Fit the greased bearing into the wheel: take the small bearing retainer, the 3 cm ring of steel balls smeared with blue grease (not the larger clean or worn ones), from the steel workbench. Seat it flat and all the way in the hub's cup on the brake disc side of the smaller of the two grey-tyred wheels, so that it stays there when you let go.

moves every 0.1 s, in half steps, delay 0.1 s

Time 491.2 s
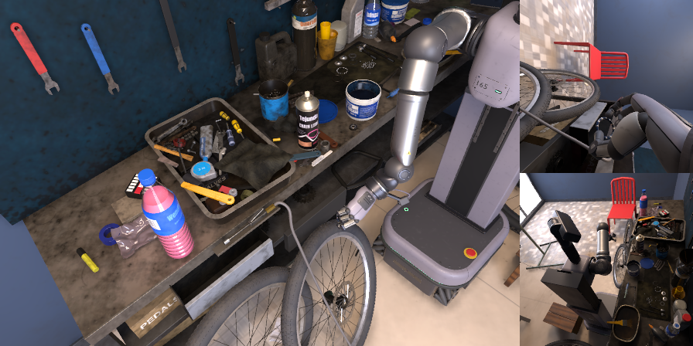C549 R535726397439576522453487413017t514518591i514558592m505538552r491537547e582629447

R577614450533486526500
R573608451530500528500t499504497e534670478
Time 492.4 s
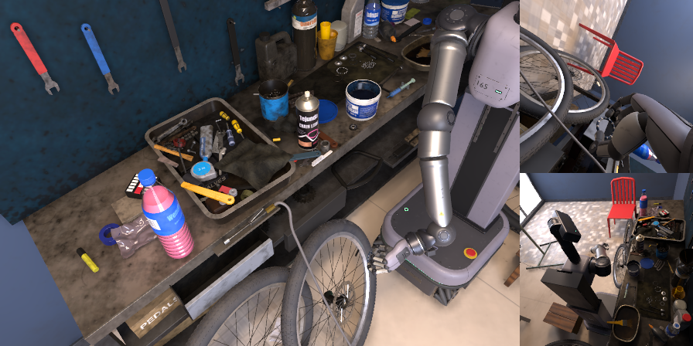C549 R553754385424549543450500413017t513518591i514558593m505538552r491537547e598680442

R500506500e498506501
R501514502e497514499
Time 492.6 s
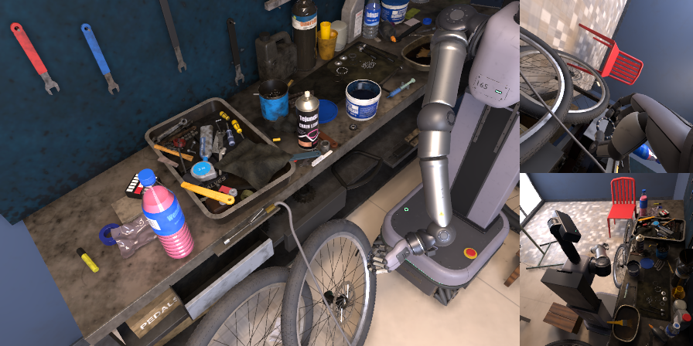C549 R553754385424549543450500413017t513518591i514558592m505538552r491537547e598680442

R501524502e497522499
R500530500e499532498
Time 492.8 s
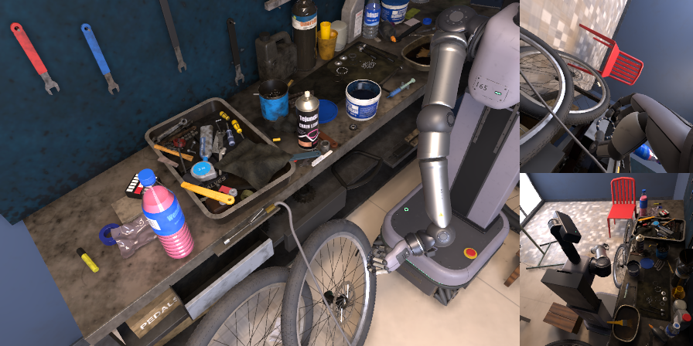C549 R553756385424549543450500413017t513518591i514558592m505538552r491537547e597682442

R502540499e500542500
R502548499e500550500
